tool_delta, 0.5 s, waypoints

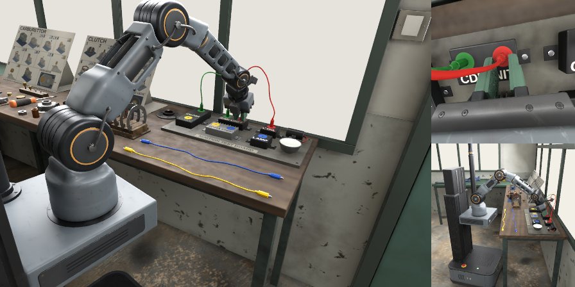R 118 361 1017, 21 87 44, 90 1 -44, 18. Base. Camera 425, 3 43 90, 100 -7 0

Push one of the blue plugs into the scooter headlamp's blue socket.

R471508443495489485508 B500500500
